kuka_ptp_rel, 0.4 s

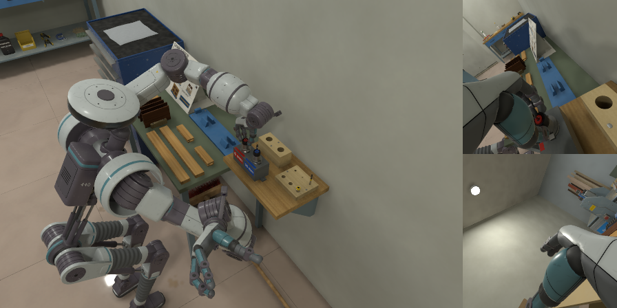R joints 77 33 61 139 -54 -59 67, 110 -776 450, 2 -99 16, -97 2 23, 119, tips 21 -14 152, 30 130 154, 6 130 154. L joints 151 -5 -105 80 109 -114 166, 670 -180 136, 0 0 -100, -5 -100 0, 27, tips 21 -34 153, 34 -82 155, 9 -83 155. Torso joints 276. Camera -142 -1095 1217, 45 57 -69, 78 -63 -1

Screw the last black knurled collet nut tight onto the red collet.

R: PTP_REL {A1 -0.12, A2 -0.24, A3 0.06, A4 -0.14, A5 -0.18, A6 0.25, A7 0.25}
L: PTP_REL {A1 -2.48, A2 8.27, A3 6.53, A4 17.01, A5 -24.49, A6 8.84, A7 -34.08}
L: GRIP(7.7)
L: SET_thumb({thumb_x 2.3, thumb_y -19.1, thumb_z -5.9})
L: SET_index({index_x -1.3, index_y 12.1, index_z -4.4})
L: SET_middle({middle_x -1.5, middle_y 11.6, middle_z -3.8})
